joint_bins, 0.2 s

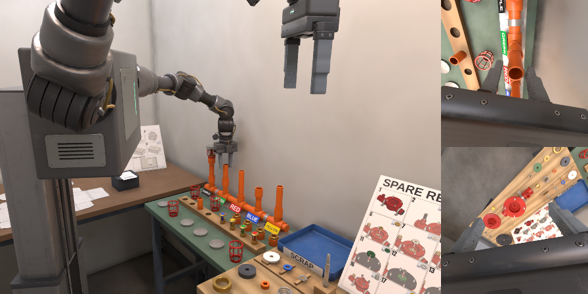R joints -25 147 44 100 -81 49 139, 461 -345 641, 0 0 -100, 0 100 0, 110. L joints 85 62 -120 63 -58 12 -158, 474 636 183, 0 0 -100, 96 29 0, 40. Torso joints 901. Base. Camera 268 -837 668, 12 96 -25, 99 -12 1

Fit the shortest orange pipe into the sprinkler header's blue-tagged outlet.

128 128 128 128 128 128 128 255 146 137 130 145 111 121 127 93 128 128 128 128
